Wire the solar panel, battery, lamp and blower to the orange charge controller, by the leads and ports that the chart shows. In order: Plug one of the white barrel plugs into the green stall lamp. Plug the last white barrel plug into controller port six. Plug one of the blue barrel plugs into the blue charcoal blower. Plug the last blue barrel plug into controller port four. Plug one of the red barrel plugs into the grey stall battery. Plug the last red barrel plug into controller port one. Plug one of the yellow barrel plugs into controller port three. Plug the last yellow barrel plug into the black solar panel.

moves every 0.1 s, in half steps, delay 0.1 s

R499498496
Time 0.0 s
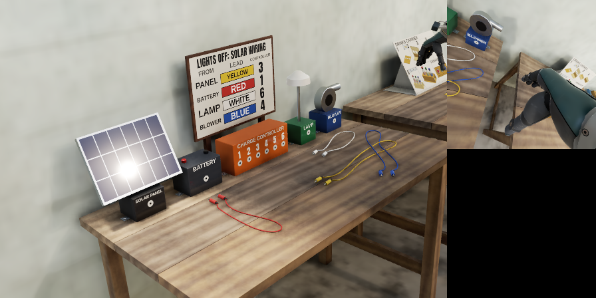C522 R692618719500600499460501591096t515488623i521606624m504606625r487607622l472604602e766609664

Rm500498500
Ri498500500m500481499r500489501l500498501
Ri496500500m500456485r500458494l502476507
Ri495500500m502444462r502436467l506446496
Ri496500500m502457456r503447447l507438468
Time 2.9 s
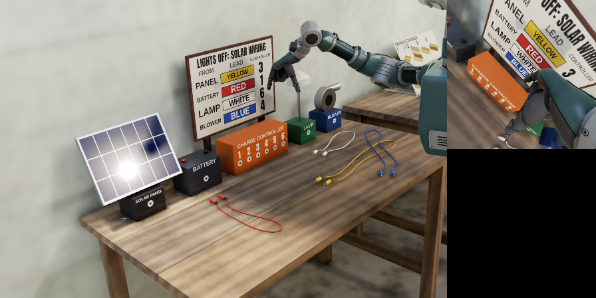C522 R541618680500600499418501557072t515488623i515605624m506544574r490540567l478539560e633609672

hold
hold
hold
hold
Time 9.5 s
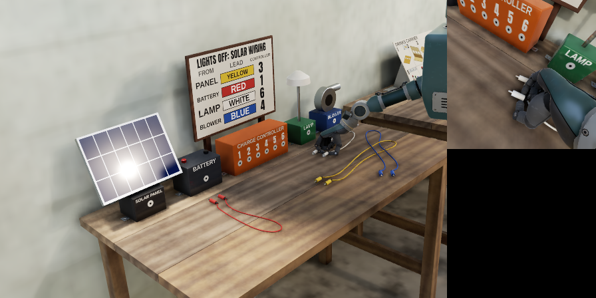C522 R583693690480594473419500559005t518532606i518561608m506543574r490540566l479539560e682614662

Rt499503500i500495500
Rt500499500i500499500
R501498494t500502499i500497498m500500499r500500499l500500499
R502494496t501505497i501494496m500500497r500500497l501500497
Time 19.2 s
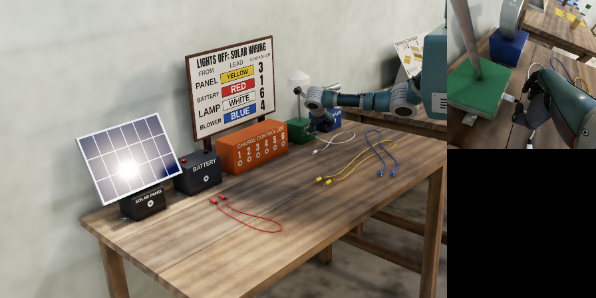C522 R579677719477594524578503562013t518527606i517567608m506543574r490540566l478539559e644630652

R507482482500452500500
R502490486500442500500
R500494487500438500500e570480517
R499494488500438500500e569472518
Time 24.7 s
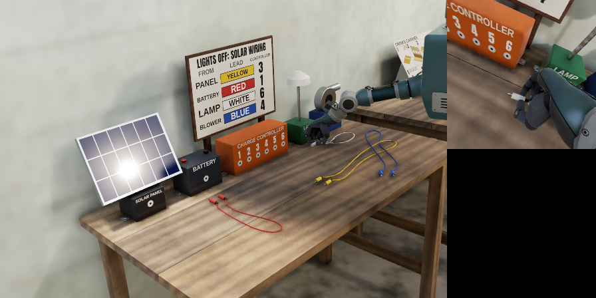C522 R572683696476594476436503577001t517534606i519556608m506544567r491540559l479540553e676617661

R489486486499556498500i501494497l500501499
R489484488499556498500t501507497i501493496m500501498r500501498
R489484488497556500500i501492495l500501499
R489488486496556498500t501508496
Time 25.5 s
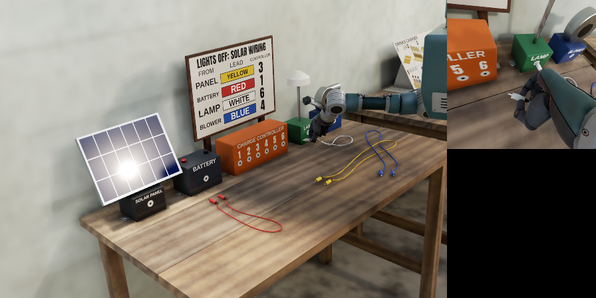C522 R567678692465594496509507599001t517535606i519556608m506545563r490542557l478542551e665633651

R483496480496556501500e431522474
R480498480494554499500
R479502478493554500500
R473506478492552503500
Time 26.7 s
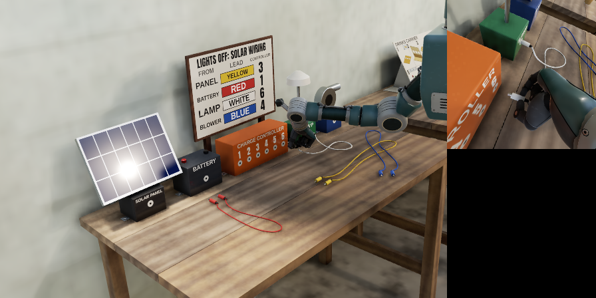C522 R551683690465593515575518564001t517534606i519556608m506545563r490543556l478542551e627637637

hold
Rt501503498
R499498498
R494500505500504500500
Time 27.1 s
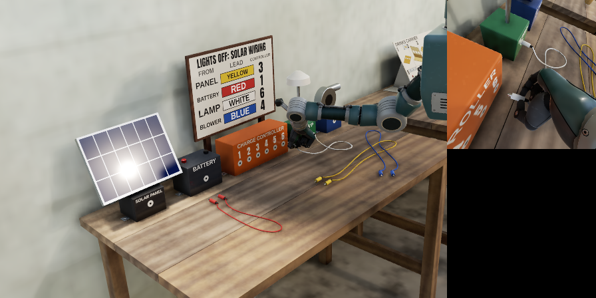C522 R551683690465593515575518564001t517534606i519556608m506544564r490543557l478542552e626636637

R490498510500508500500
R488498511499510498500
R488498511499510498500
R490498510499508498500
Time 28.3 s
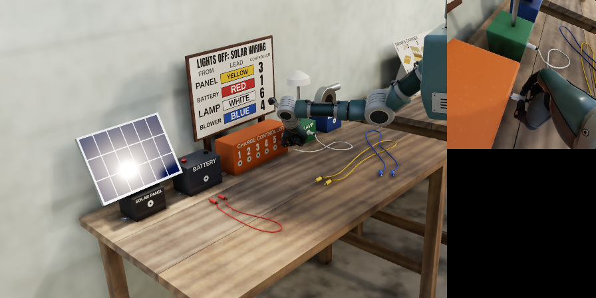C522 R546683696468593516580518557001t517534606i519556608m506544564r490543557l478542552e616630638

Rt501506498i501493497
Rt502508496i502491495
Rt503514492i503486491r500500501
R497496500t504519489i504482488
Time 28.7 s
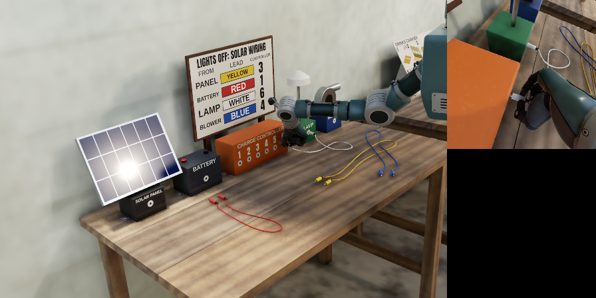C522 R546683696468593516580518557001t517535606i520556608m506544564r490543556l478542552e616630638

R494496502r499500500
R495496504t503520489i504482488m500501499
R494496505
R492496509r500501499l500500499
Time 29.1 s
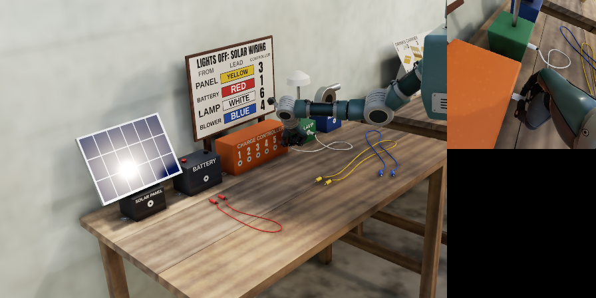C522 R546683697468593516580518557000t516535606i519556608m506545563r489543557l478542552e616629638

R490496510
R490496510
R490498507
R490496507
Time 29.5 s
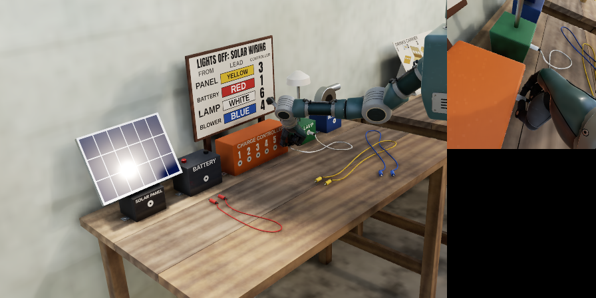C522 R545683698468593516580518557000t515536606i519556608m506545563r490543556l478542551e614628638

hold
hold
hold
R499496498
R505496494t507519489i505481486
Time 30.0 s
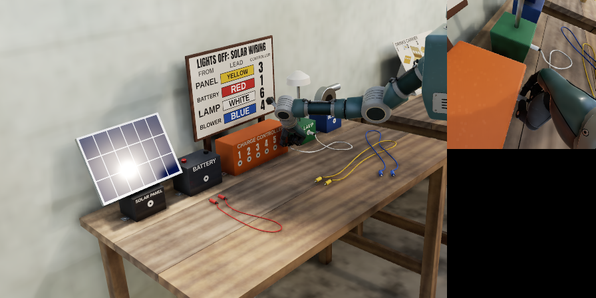C522 R545683698468593516580518557000t514536606i519556608m506545563r490543556l478542551e613627638

R504496492
R504496492
hold
Rt504517490i504483488
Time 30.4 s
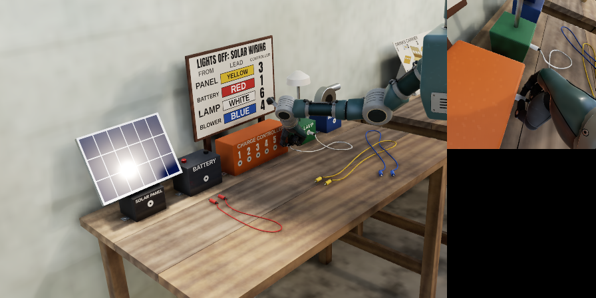C522 R545683697468593516580518558000t517536606i519556608m506545563r490543556l478542551e615629638

Rt504518489i504482487
Rt504519488
Rt503515492i503485491
Rt501505497i501495497
Rt500499500i499500500
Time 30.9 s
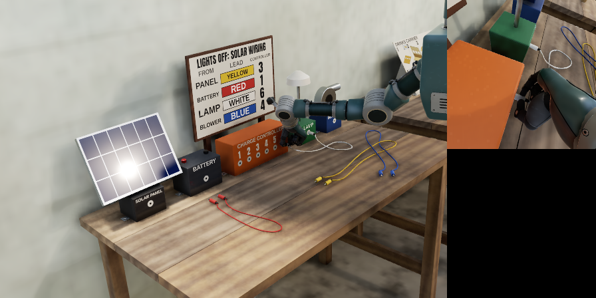C522 R545683697468593516580518558000t517535606i519556608m506545563r490543556l478542551e615629638

Rt500499500i500501500
Rt500498500i500502499
Rt500497500i500502499
Rt500494500i499507499m500499502r500499501l500499501
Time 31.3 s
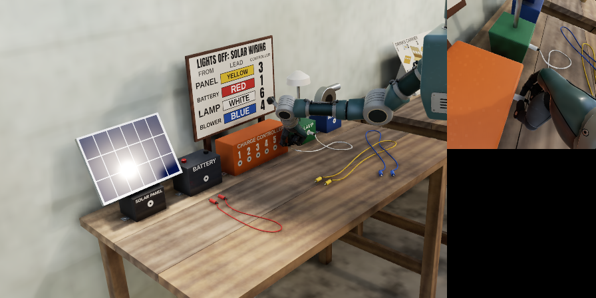C522 R545683697468593516580518557004t517533606i519558608m506545563r490543556l478542551e615629638

Rt500492500i499509499m500499505r500500503
Rt500496500i499507500m500499506r500499505l501498505
Rt500499500m500500506r500497505l501499503
R502498496m500500506r500498506l501499506
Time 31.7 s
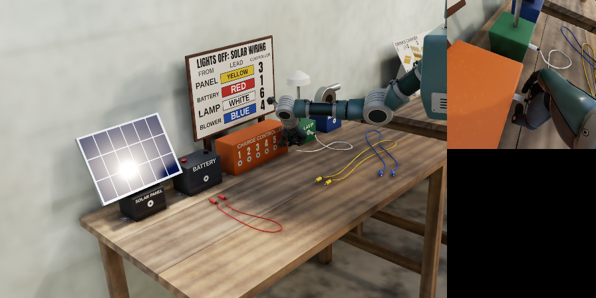C522 R545683697468593516580518557014t517526606i517566608m506544568r490542560l478540554e615629638

Rt500501500m500499505r500500503
R504496495r500501503l501499504
R504494495m500500502r500500502l500500502e503496508
R507490492
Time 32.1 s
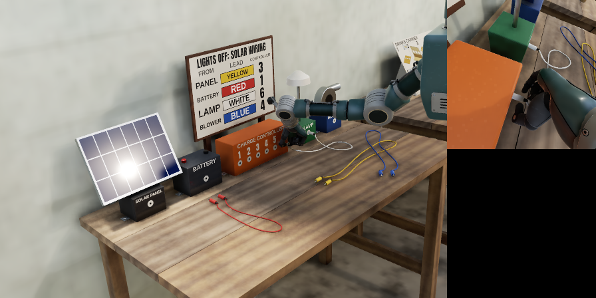C522 R546683697468593516580518557013t517527606i517567608m506543573r490541564l479539559e616629638

R510478487l500500501
R517468480500498500500
R527460472500490500500
R536462468502478499500
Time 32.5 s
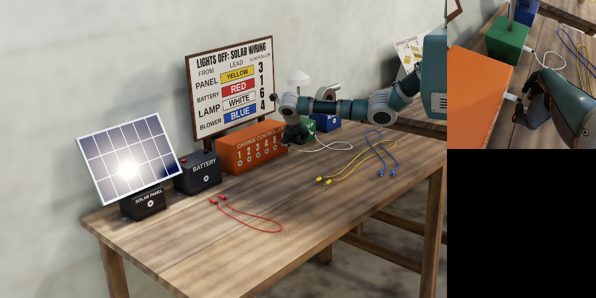C522 R548678694467593516579518559013t517528606i517567608m506544574r490541566l478539560e619631639

R544470469502460499500
R547480470503444498500
R550488470503436498500e610514527
R552492469503434498500e614502529
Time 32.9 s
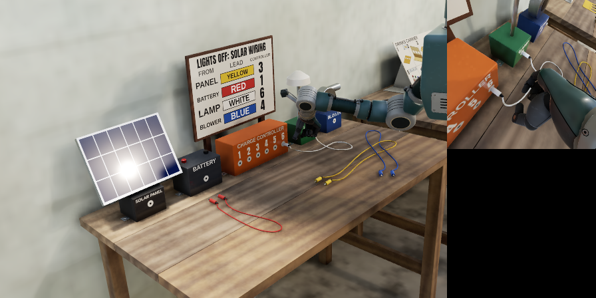C522 R557672688465593507558516580013t517528606i517567608m506544574r490541566l478539560e636637642

R553492468502434499500e617492530
R553492468503432500500
R555492466503432500500
R558492464504434499500
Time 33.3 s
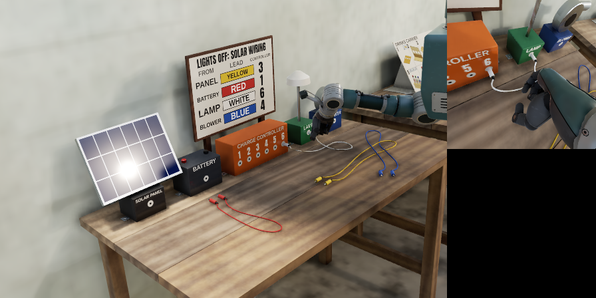C522 R568671681466594492514513598013t517528606i517567608m506544574r490541566l478539560e660636647

R560494463503434500500
R564496462504432502500e614428529
R567498460504432502500e610412530
R570500457504434502500e602396529
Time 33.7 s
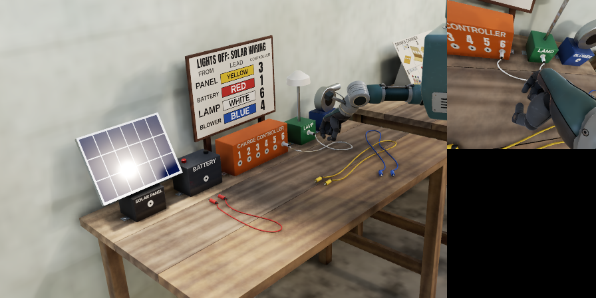C522 R581670673473594480467510594013t517528606i517567608m506544574r490541566l478539560e683626653

R575504454502434503500
R580508450502434503500
R588512444502434506500
R596518441502436506500
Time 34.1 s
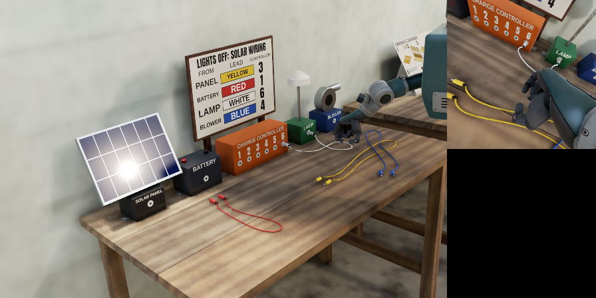C522 R597671663483594472427507568013t517528606i517567608m506544574r490541566l478539560e701603658

R599524438502444506500
R596528441502452506500
R571522454501466504500
R542512473498482501500
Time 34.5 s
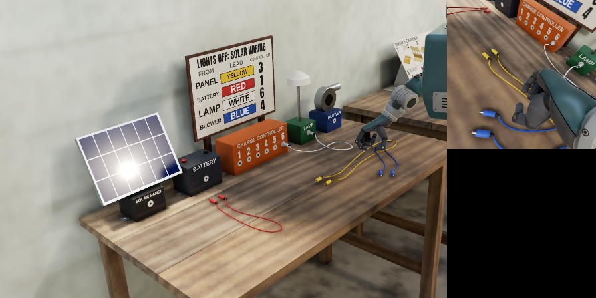C522 R617676651491594469407503536013t517528606i517567608m506544574r490541566l478539560e704576664

R522504486498494501500
R518504487500496500500
R516504488501496502500
R516506488501496502500
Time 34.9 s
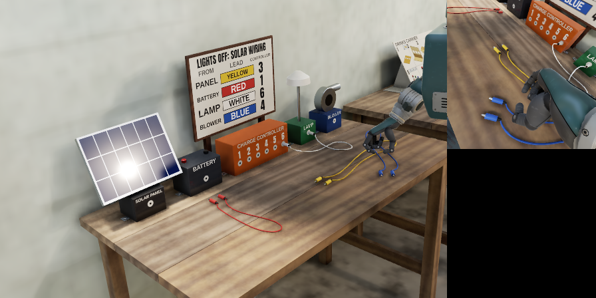C522 R621678648492594467405502530013t517528606i517567608m506544574r490541566l478539560e703572664

R516504488501496502500
R516504488501496502500
R516504488501496502500
R516506488501496502500
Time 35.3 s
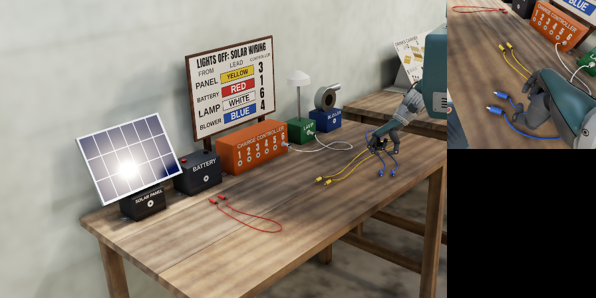C522 R625679646493594467404502527013t517528606i517567608m506544574r490541566l478539560e704572664

R516504488501494502500
R514504489500494503500
R517506490500496503500
R519508486500496503500
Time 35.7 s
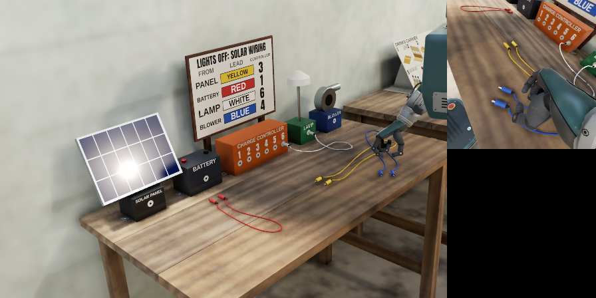C522 R628680644494594467403502523013t517528606i517567608m506544574r490541566l478539560e706572663

R524508482501494502500
R519504486501496502500
R510504490
hold
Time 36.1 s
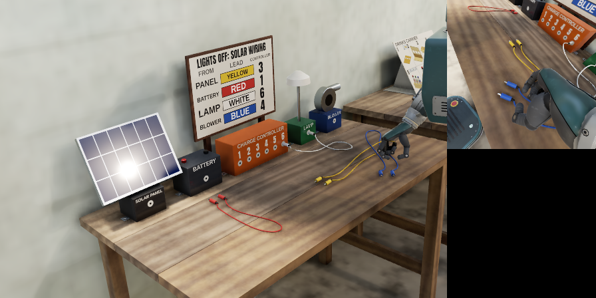C522 R632681642493594467402500520013t517528606i517567608m506544574r490541566l478539560e709573660

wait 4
R499500498
hold
hold
hold
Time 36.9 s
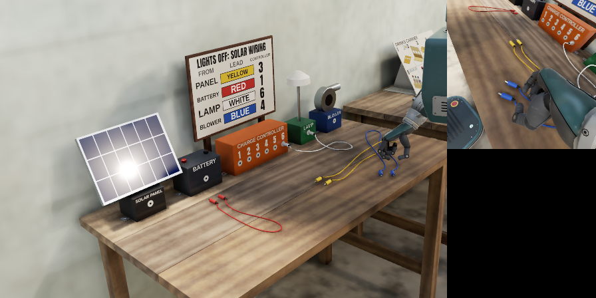C522 R632682641493594467402500520013t517528606i517567608m506544574r490541566l478539560e710573660

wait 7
Re489492508
Re487492510
Re486490511
Re484490512
Re481488514
Re479486516
R499500496e478484517
Re474484519
Re470482520
Re468480521
R497504492e495504506
R495512486
R490524480500498500500e482522513
R487534472e468528521
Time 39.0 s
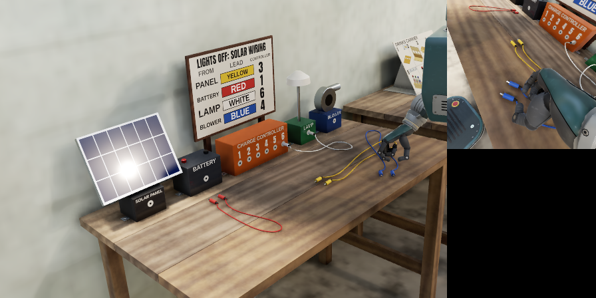C522 R631683640493594466402500520013t517528606i517567608m506544574r490541566l478539560e709574660

R489542468e467532522
R490548470e458534524
R495546476502500499500e463532520
R499538486e471522514
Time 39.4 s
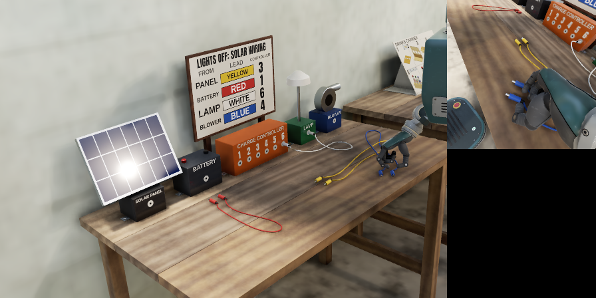C522 R630688637492594465402499519013t517528606i517567608m506544574r490541566l478539560e705579663

R501522492e488516504
R502508493e500506497
R502506493e504506495
Re505508494
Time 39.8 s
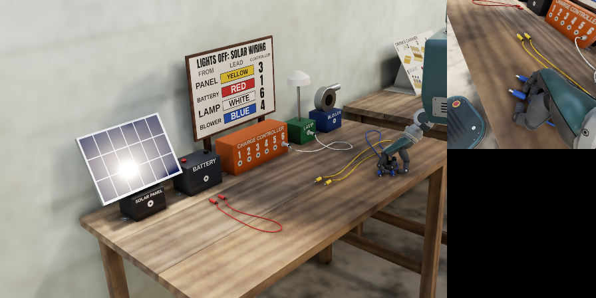C522 R630693636493594466402499519012t517528605i517567608m506544574r490541566l478539560e702582665

Ri500499500e505508494
hold
Rt500498502
hold
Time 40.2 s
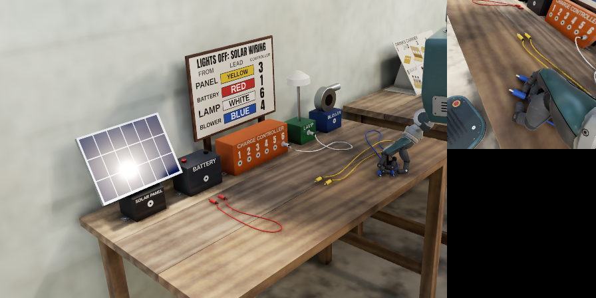C522 R630693636493594466402500519011t518529605i517566607m506544574r490541566l478539560e703583664

Rt500503502i500496501
R500502493t500503501
Ri500496500
R498502494t500503500i501495500
Ri501495500
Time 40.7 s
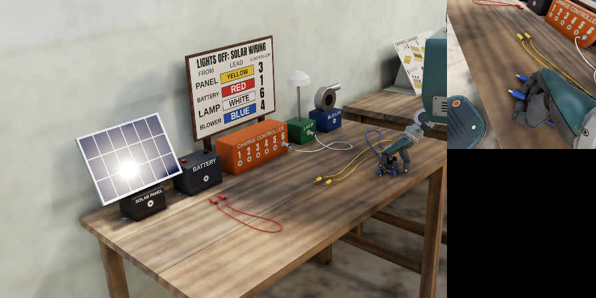C522 R631693636493594466402500519008t518531606i518563608m506544574r490541566l478539560e703582664

Rt499502501
Rt499502500i500495500
Rt499503500i500495500
R496500495t500499500i500499500
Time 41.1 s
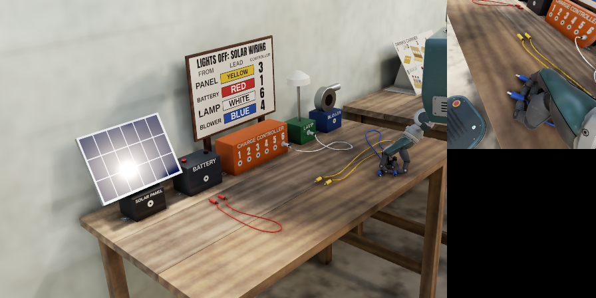C522 R631693636493594466402500519003t518533606i519558608m506544574r490541566l478539560e703582664

R498496494t500503499i501498498m500500499r500500499l501500499
R498488494t500506497i501495496m500500497r500500497l501500497
R498476494
R497464502502502499500t500504499i500496499m500500497r500500497
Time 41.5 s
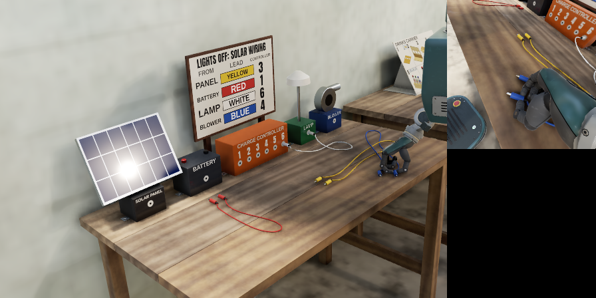C522 R631692636493594466402500519002t518534606i519557607m507544573r490541565l479539559e703582664

R494454515502504499500t500502499i500497499m500500497r500500497l501501497
R493454528500506497500m500500497
R492464533499508498500m500500497r500500497
R493474538499510498500t501503499m500500497r500501497l500500498
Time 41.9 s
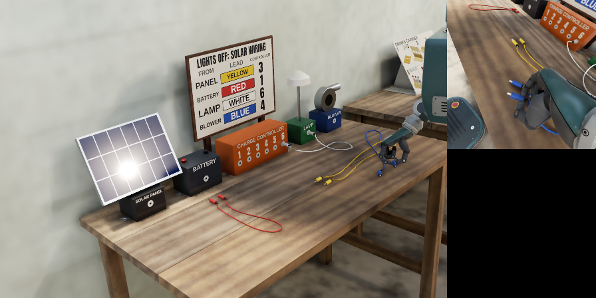C522 R630684640493594467402501522001t518534606i519557607m507544569r490541561l479540555e706574662

R495480536499510498500
R495480536499510498500m500500497l500501498
R492474553497514500500
R491466582497524500500e463442520
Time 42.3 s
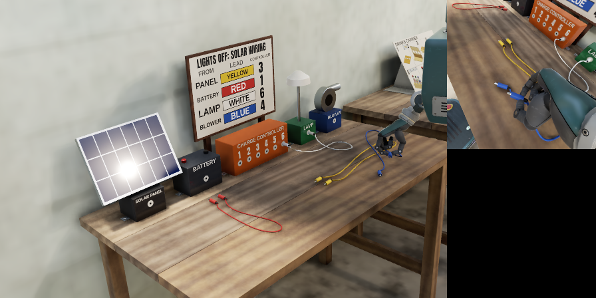C522 R630679648493594467404503529002t518534606i519557607m507544566r490541558l479540553e708570661

R489462598496534498500
R489468618495548496500e480464513
R486476621496554498500t500504498m500501500r500501499
R490476603498552497500i501496498m500501499l500501499e428438534
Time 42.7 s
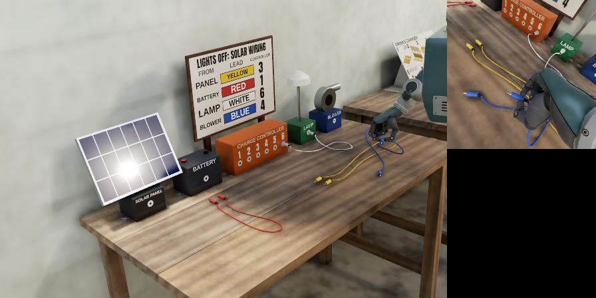C522 R628672668488594467414506550002t518534606i519557607m507544565r490542558l479541552e708564661

R489484598499556496500i501497499e501514502
R482488603498564497500t500503498e524546492
R481494622498580497500
R484498645502594496500m500500501l500500501
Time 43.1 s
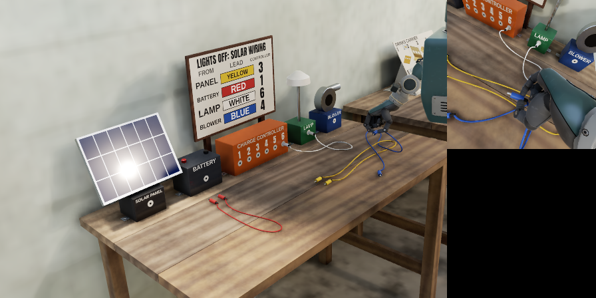C522 R627669680482593467427510568002t518534606i519557608m507545564r490542557l478542551e704561662

R483504648505600496500
R485504636506596498500t500504498i500496498
R488506601503580500500i500495497m500500499r500501499l500500499
R494512569497564500500t501505498i501494497
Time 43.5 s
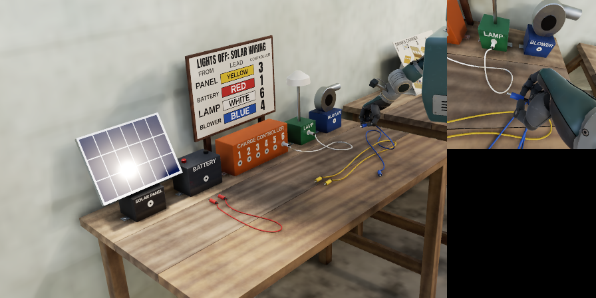C522 R625670704470593480473512596002t518535605i519557608m507545565r490542557l478542552e705572663

R496516558497558500500t501506498i501493497
R498518557497558500500t501507497m500500499
R495518554497558500500i501493496
R494518552498556501500i501493497
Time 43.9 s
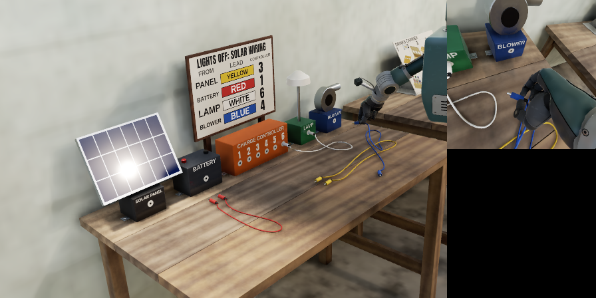C522 R623673719464593492516514598001t518535606i519556608m507545563r490543556l478542551e700582666

R496518551500556500500t501508496i502492496
R497518550500558500500t501509496
R492518549498554501500t500506497i501494497
R489518548498548501500t500507497
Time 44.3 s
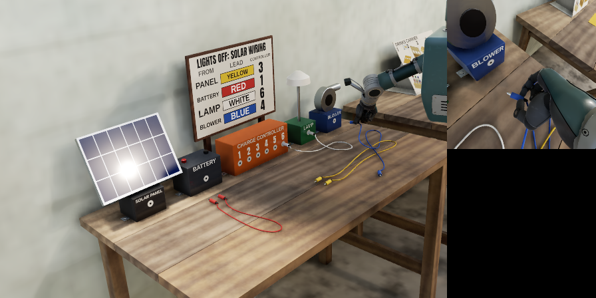C522 R622677731463593506553516583001t518535606i519556608m507545563r490543556l478542551e691593668

R482516546500538500500t500508496i500492496
R477514542500524500500t501509496i502492496
R475512534500512500500
R481506524t501507496i502493496
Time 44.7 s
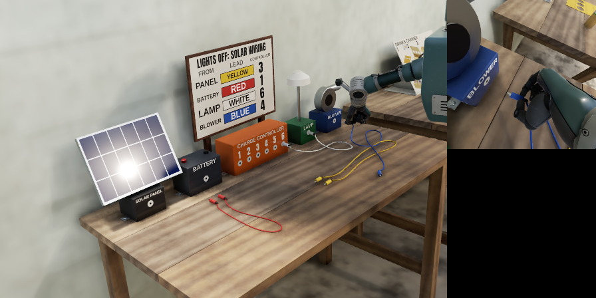C522 R619681741465593515574517565001t518535606i519556608m507545563r490543556l478542551e678603669

R488502511t501508496i501492495
Rt501506498i500494497
Rt500504498i499496498
R500498497m500500501
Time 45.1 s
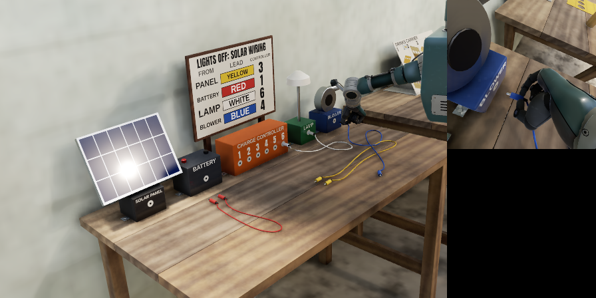C522 R616683745466593515575517564001t518535606i520556608m507545563r490543556l478542551e673606669

Rr499499501l501500501
Re490494497
R497498502
R494498509500502500500
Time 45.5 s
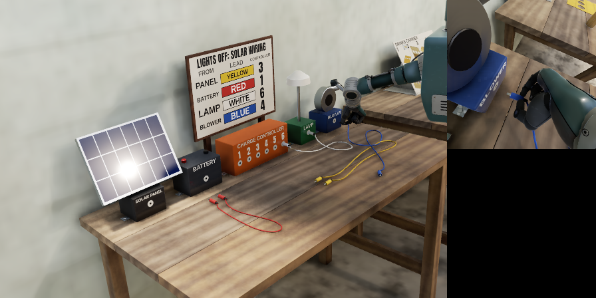C522 R616683745466593515575517564001t518535606i518556608m507545564r490542557l478542552e672605669

R491500514499504498500
R491496514499504498500
R491496512
R492496509500502500500
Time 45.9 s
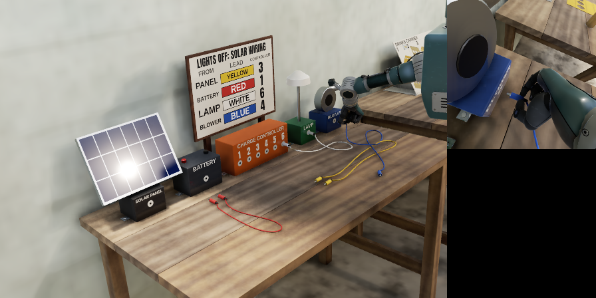C522 R614683748466593515576517562001t518535606i518556608m507545564r490542557l478542552e667606669

R492498509
R492498509
R493496508
R495496504
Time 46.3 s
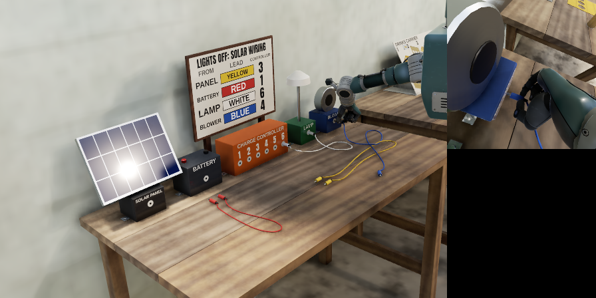C522 R612683751467593515577517562001t518535606i518556608m507545564r490542557l478542552e663607669

R496498501
Rt501505498i501495497
R497498500t502506498i501494497r500501499l500500499
Rt502507497i501493496m500500499
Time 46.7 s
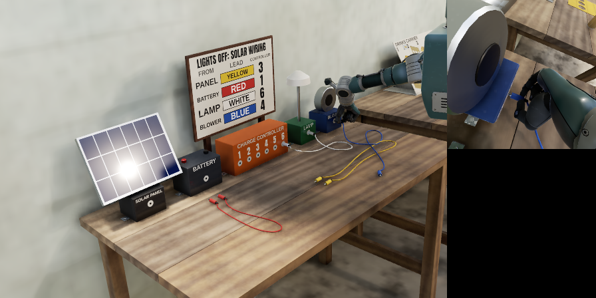C522 R612683751467593515577517562001t517535606i518556608m507545564r490542557l478542552e661607669

Rt502508497
R499496498t503514493i503488492m500500501
R497496500t503519488i504482487m500500501
R496494501t503520488
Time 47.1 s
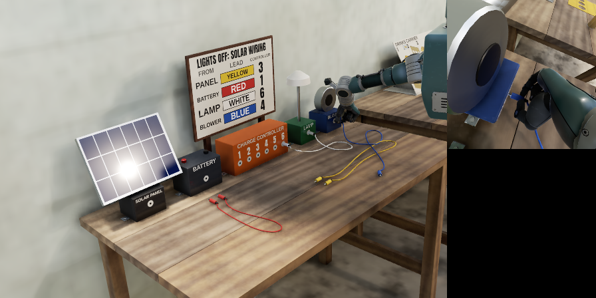C522 R611683751467593515577517562001t517535606i518556608m507545563r490543556l478542551e661607669

R495496504i504481487m500500499
R494496505
R490496507
R489496508
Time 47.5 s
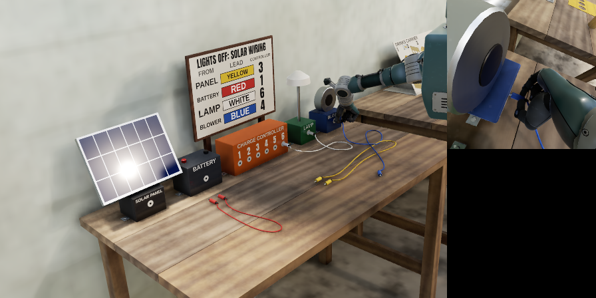C522 R611683752467593515577517562000t517535606i519556608m507545563r490543556l478542551e660607669

R488496507
R489496506
R490496507
R489496508
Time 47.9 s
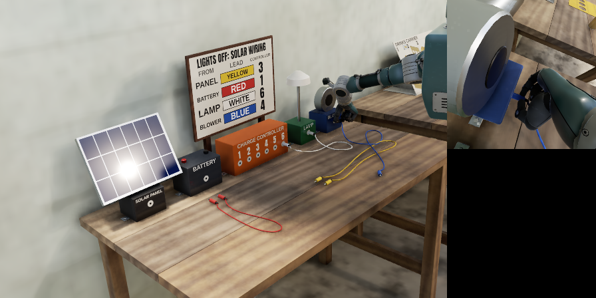C522 R610683753467593515577517561000t516536606i519556609m507545563r490543556l478542551e658607669

hold
hold
R492496503
R499496498
